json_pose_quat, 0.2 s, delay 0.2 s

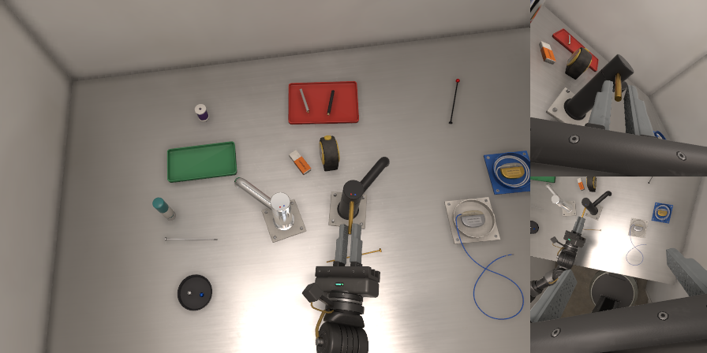R 475 -24 600, 33 19 -93, 50 -86 0, 110. L 565 237 123, 100 -8 0, -7 -83 55, 16. Base. Camera 341 313 976, 36 10 -93, 6 -99 -9
{"right": {"position": [0.475, -0.024, 0.600], "rotation": [0.050, -0.947, -0.257, -0.185], "gripper": 0.110}, "left": {"position": [0.565, 0.237, 0.123], "rotation": [0.229, 0.686, 0.173, 0.669], "gripper": 0.016}, "base": [0.000, 0.000, 0.000]}

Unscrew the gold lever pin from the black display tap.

{"left": {"position": [0.565, 0.237, 0.122], "rotation": [0.013, 0.703, -0.046, 0.709]}}
